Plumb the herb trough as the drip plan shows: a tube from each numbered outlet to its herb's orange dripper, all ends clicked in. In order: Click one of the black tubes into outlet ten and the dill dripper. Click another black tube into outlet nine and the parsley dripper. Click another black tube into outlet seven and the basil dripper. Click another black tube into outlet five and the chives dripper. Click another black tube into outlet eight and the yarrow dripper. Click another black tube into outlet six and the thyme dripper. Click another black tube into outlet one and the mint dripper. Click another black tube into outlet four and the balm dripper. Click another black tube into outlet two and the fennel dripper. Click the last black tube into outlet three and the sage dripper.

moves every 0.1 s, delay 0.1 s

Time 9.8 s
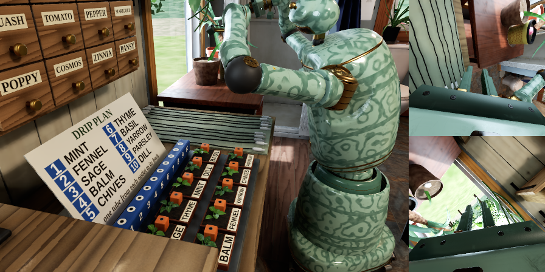C525 R536516603408537513468446422021e614543643 L527555524502578562552446566021e525540422

B507553503
B508559504
B509565504
B510568505
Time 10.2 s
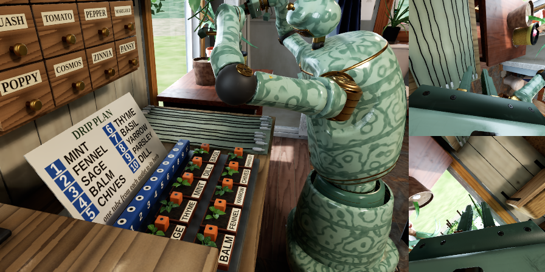C525 R528516582408536513468447421021e605543623 L519555503502578563552446566021e518540401

B510569505
B509566504
B508563504
B508558504
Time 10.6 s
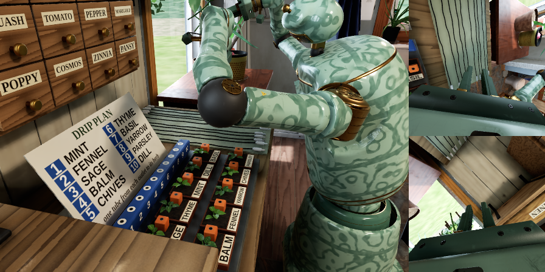C525 R516516553408537511469447421021e593543595 L509555474501578563551445567021e509540372

B507552503
B506543503
B505533502
B503521502
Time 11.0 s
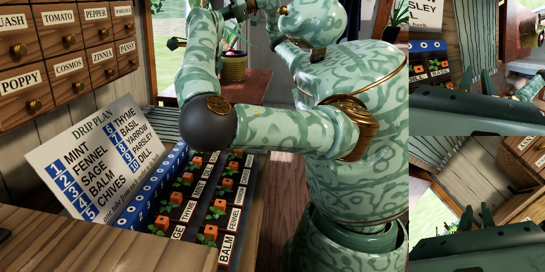C525 R508516530408537511470447421021e584543574 L501555451501578563550445567021e502540350

B501511501
hold
hold
hold
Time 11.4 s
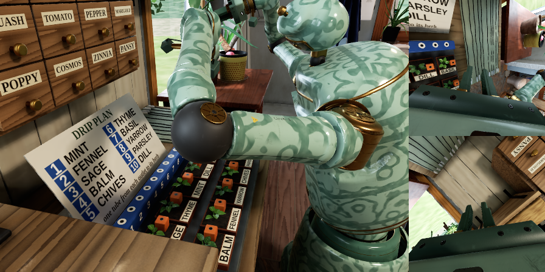C525 R506516525407537510470447421021e582543568 L499555446500578563550445567021e501540344

hold
hold
hold
R490508497500499497500 L502502501499500499500
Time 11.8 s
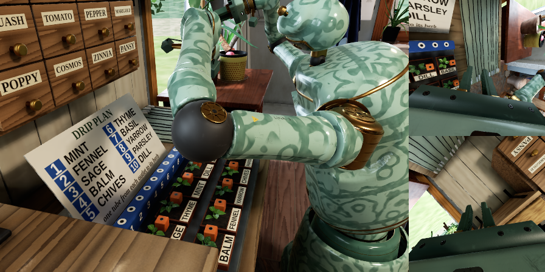C525 R506516525407537510470447421021e582543568 L499555446500578563550446567021e501540344

R477517493499499493500 L504505503497499498500
R465527490499499490500 L506509505495499497500
R460534488500499488500 L508511507493499496500
R458541487501498487500 L510512508493498496500
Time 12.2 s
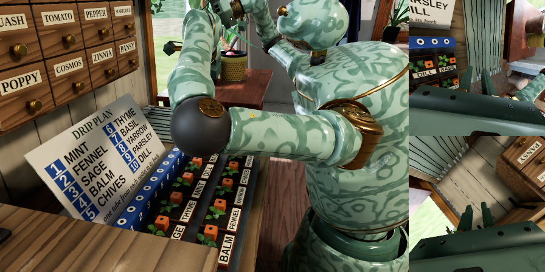C525 R495524522412547508466450421021e575543567 L501558447502581559548448571021e500540346

R458545487502499488500 L510513508492498495500
R459547486504499489500 L511514508492499495500
R462548486505500490500 L512515508491499494500
R464549487507500491500 L514516509490498494500
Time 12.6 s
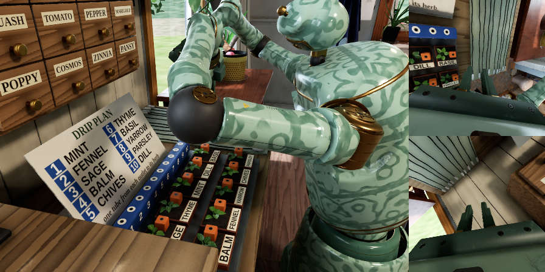C525 R477544517422562509458460418021e561544562 L506564451507587549542453578021e498538353

R465550489508500493500 L515517510490498493500
R465551490510499495500 L517518511489498492500
R464550489512498497500e475506482 L520521512487498491500
R462548489515497500500e477499481 L526525515484498489500
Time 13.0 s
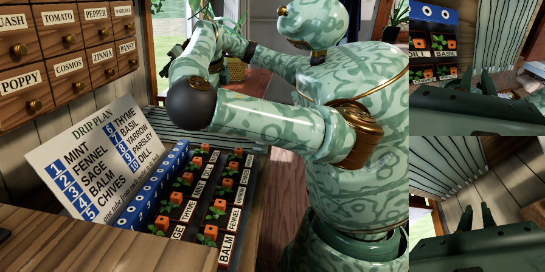C525 R461565513429568517455475414021e548549555 L512572455515593534535463586021e496537364

R461544490517495503500e477493478 L532529517482499485500
R457537490518492505500e477493476 L540534518479499481500
R454530489516489506500e478493474 L545536518478500478500
R453529489512488503500e477501472 L547538515479502476500
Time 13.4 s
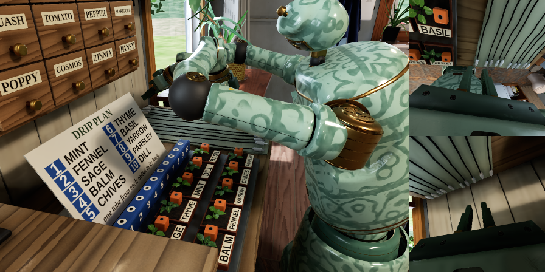C525 R443583509425560527463496407021e538547546 L527585462537593507527482595021e495540383

R455532489507490498500 L544537512481502475500
R464537490500494494500 L532532506486501478500
R473537490496498492500 L521526501491501483500
R483528492495500493500 L513518498495500489500
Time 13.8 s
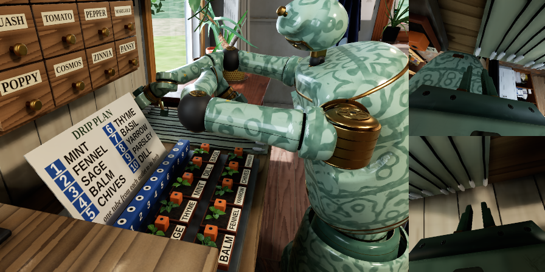C525 R425598505425562523474503404021e527551534 L543600466564575484526498597021e498555401

R491518494496500495500 L507511498497500494500
R496509497497500497500 L503506499
R499504498 L501502500500500499500
R500500499
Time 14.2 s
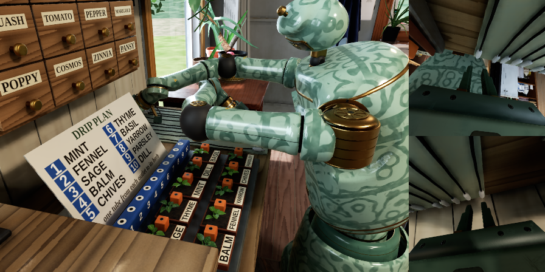C525 R421605503430568520474500404021e523557527 L546604465570568480526500596021e498561403

hold
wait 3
R500499499
hold
L501500499
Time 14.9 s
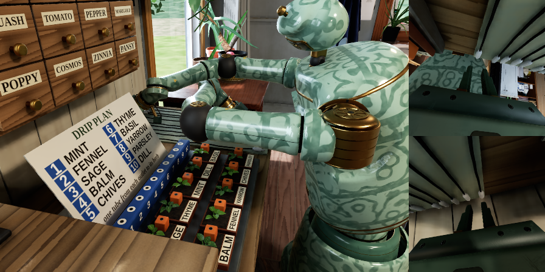C525 R421605503429568519474500404021e523557526 L546604465571568481526500596021e498562403

hold
hold
R498501498 L502503499
R495504495 L503507499
R493509493500501500500 L503513498500501500500
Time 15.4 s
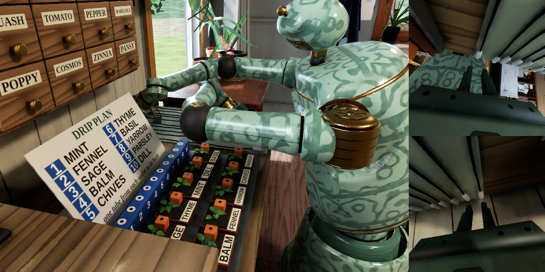C525 R420606503429568519474500404021e522558525 L546605465571568481526500596021e498563403

R493512494 L503518497
R495513496 L503519498
R498511498 L502517499
R500509499 L501512500
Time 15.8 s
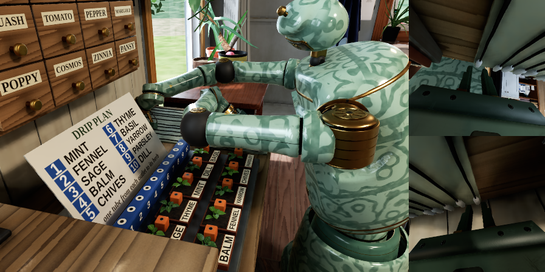C525 R418610500430568520473500404021e521561521 L547612464571568480527500596021e498566403

R500506500 L500508500
hold
hold
hold
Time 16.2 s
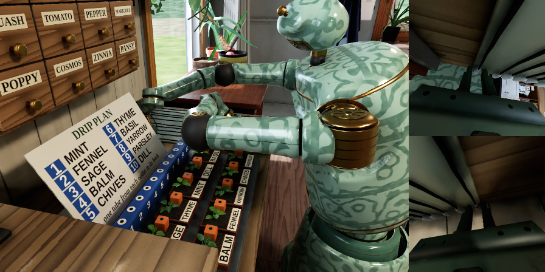C525 R417613500430568520473500404021e520563520 L547615464571568480527500596021e499568403

hold
R501501500
R501502500
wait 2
R500502500500500499479 L501501500500500501479
hold
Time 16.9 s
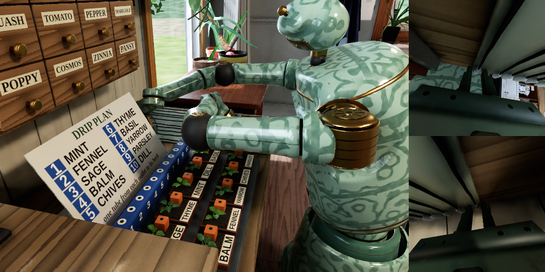C525 R418613500429568520473500404021e520563520 L547615464571568480527500596021e499568403

L500501500
R500502500499500500500 L500501500
L500501500500500500500
hold
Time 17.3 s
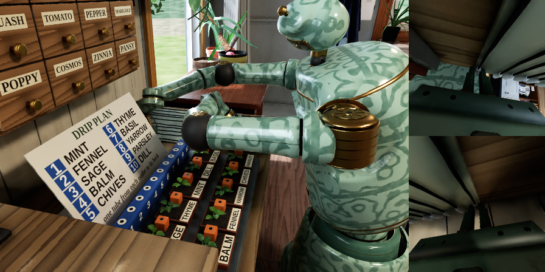C525 R418613500429568520473500404012e520563520 L547615464570568480527500596012e499568403

hold
R504495501 L499489500
R509487502 L498474500500501501500
R518473504499501499500 L494457501503503505500
